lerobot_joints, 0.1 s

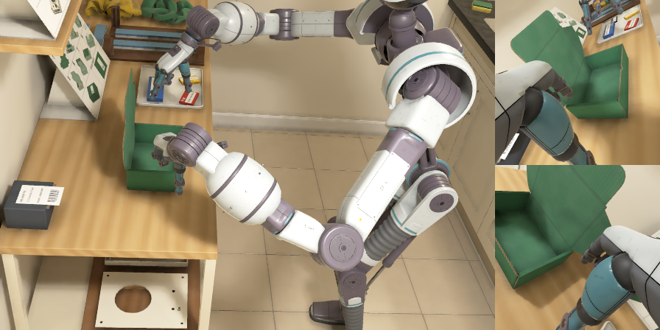R joints 72 49 -47 108 58 -72 17, 739 -194 152, 1 0 -100, 87 49 0, 78, tips 22 -8 154, 22 126 154, 8 55 94. L joints 57 38 -19 99 77 -80 -32, 736 223 153, 8 -15 -99, -48 86 -17, 85, tips 21 14 152, 22 -130 153, 9 -54 92. Torso joints 496. Base. Camera 722 1582 1246, -12 -78 -61, -99 7 11
{"right_j1.pos": 72.1, "right_j2.pos": 48.7, "right_j3.pos": -47.4, "right_j4.pos": 107.9, "right_j5.pos": 58.1, "right_j6.pos": -72.0, "right_j7.pos": 17.4, "right_grip.pos": 65, "right_thumb_x.pos": 21.9, "right_thumb_y.pos": -7.8, "right_thumb_z.pos": 153.5, "right_index_x.pos": 21.7, "right_index_y.pos": 126.0, "right_index_z.pos": 153.9, "right_middle_x.pos": 8.1, "right_middle_y.pos": 54.6, "right_middle_z.pos": 93.6, "left_j1.pos": 57.1, "left_j2.pos": 38.5, "left_j3.pos": -19.1, "left_j4.pos": 98.9, "left_j5.pos": 76.6, "left_j6.pos": -80.2, "left_j7.pos": -32.1, "left_grip.pos": 71, "left_thumb_x.pos": 21.3, "left_thumb_y.pos": 13.5, "left_thumb_z.pos": 151.9, "left_index_x.pos": 21.6, "left_index_y.pos": -129.5, "left_index_z.pos": 152.7, "left_middle_x.pos": 8.7, "left_middle_y.pos": -54.3, "left_middle_z.pos": 92.5, "t1.pos": 496.3, "forward.pos": 0.0, "left.pos": 0.0, "turn_left.pos": 0.0}

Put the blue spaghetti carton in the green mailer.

{"right_j1.pos": 72.1, "right_j2.pos": 48.7, "right_j3.pos": -47.4, "right_j4.pos": 107.8, "right_j5.pos": 58.1, "right_j6.pos": -72.0, "right_j7.pos": 17.4, "right_grip.pos": 71, "right_thumb_x.pos": 21.7, "right_thumb_y.pos": -12.9, "right_thumb_z.pos": 152.1, "right_index_x.pos": 21.2, "right_index_y.pos": 129.6, "right_index_z.pos": 152.7, "right_middle_x.pos": 8.1, "right_middle_y.pos": 54.6, "right_middle_z.pos": 93.4, "left_j1.pos": 57.1, "left_j2.pos": 38.5, "left_j3.pos": -19.2, "left_j4.pos": 98.9, "left_j5.pos": 76.6, "left_j6.pos": -80.2, "left_j7.pos": -32.1, "left_grip.pos": 71, "left_thumb_x.pos": 21.4, "left_thumb_y.pos": 13.5, "left_thumb_z.pos": 152.1, "left_index_x.pos": 21.7, "left_index_y.pos": -129.5, "left_index_z.pos": 152.7, "left_middle_x.pos": 8.7, "left_middle_y.pos": -54.3, "left_middle_z.pos": 92.6, "t1.pos": 496.3, "forward.pos": 0.0, "left.pos": 0.0, "turn_left.pos": 0.0}
